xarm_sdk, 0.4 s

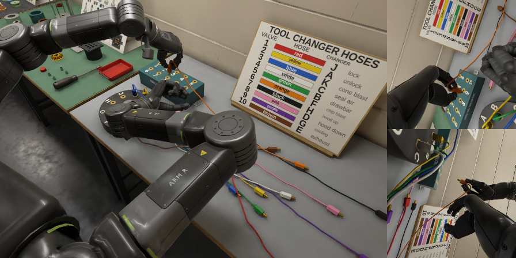R 554 -83 151, 64 -70 -32, 77 61 20, 25, tips 15 28 124, 24 67 125, 7 68 125, -10 41 66, -21 40 59. L 646 30 194, 22 25 -94, -74 67 0, 7, tips 14 -35 124, 25 -58 126, 6 -56 125, -11 -43 56, -22 -41 51. Base. Camera 53 -390 645, 60 33 -73, 49 -87 0
right.set_servo_cartesian([554.2, -82.8, 150.5, 148.3, 68.0, 98.8])
right.set_gripper_position(220)
right.move_thumb(15.0, 27.8, 124.1)
right.move_index(23.7, 67.2, 125.2)
right.move_middle(6.6, 68.1, 124.8)
right.move_ring(-9.6, 40.5, 65.7)
right.move_little(-21.1, 39.5, 59.0)
left.set_servo_cartesian([646.4, 29.6, 193.6, 179.8, 19.8, -132.0])
left.set_gripper_position(60)
left.move_thumb(13.9, -35.4, 124.2)
left.move_index(24.8, -58.2, 126.0)
left.move_middle(6.0, -56.3, 125.0)
left.move_ring(-10.5, -42.9, 55.6)
left.move_little(-22.2, -41.4, 50.7)
base.move(0.0, 0.0, 0.0)

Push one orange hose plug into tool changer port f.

right.set_servo_cartesian([541.8, -110.3, 155.0, 152.5, 51.1, 94.8])
right.set_gripper_position(156)
right.move_thumb(15.0, 30.7, 123.5)
right.move_index(23.2, 65.5, 124.8)
right.move_middle(6.6, 66.3, 124.3)
right.move_ring(-9.6, 40.5, 65.6)
right.move_little(-20.8, 39.5, 59.1)
left.set_servo_cartesian([568.0, 92.1, 177.5, 179.1, 19.4, -139.9])
left.set_gripper_position(0)
left.move_thumb(16.8, -52.5, 118.7)
left.move_index(21.8, -47.6, 122.5)
left.move_middle(6.0, -49.8, 122.0)
left.move_ring(-10.7, -43.1, 55.2)
left.move_little(-21.6, -41.6, 51.5)
base.move(0.0, -0.1, 0.0)
